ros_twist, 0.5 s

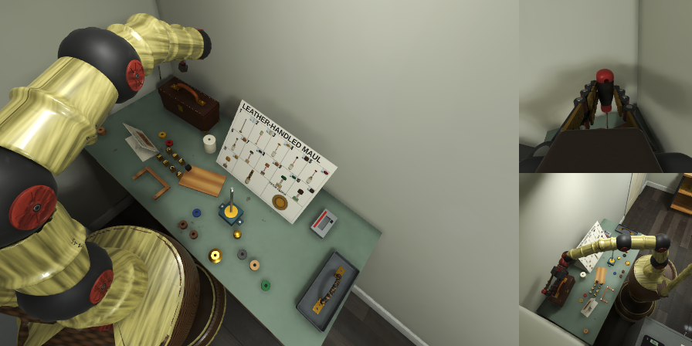R 833 214 332, 48 79 -39, 79 -58 -20, 32. Base. Camera 54 -276 886, 50 0 -87, 20 -97 12

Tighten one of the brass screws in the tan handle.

twist: {linear: {x: -0.019, y: -0.074, z: -0.032}, angular: {x: 0.05, y: -0.41, z: 0.05}}
gripper: {position: 0.000}
cmd_vel: {linear: {x: 0.000, y: 0.000}, angular: {z: 0.000}}
